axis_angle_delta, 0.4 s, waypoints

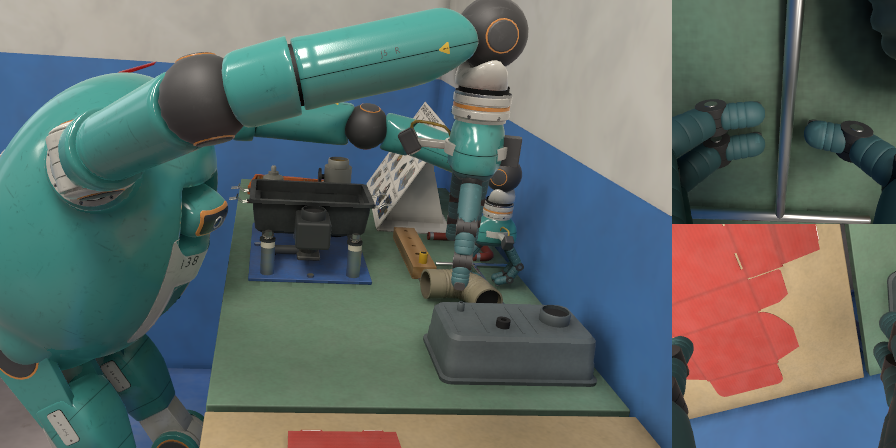R 589 -363 302, 0 0 -100, 0 100 0, 126, tips 0 -75 146, 12 74 147, -12 74 147. L 671 283 7, 0 0 -100, -96 -27 0, 24, tips 0 22 129, 12 -20 131, -12 -20 131. Base. Camera 564 -1116 572, -15 94 -32, 98 18 7

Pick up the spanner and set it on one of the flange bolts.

right position: 0.0 0.0 0.0; thumb: 0.0 0.0 0.0; index: 0.0 0.0 0.0; middle: 0.0 0.0 0.0
left position: 0.0 0.0 -0.7; rotation: -0.44 -0.13 -0.89 0.1; gripper: 2.2; thumb: 0.0 -0.3 0.0; index: 0.0 0.2 0.0; middle: 0.0 0.3 0.0
base: 0.0 0.0 0.0
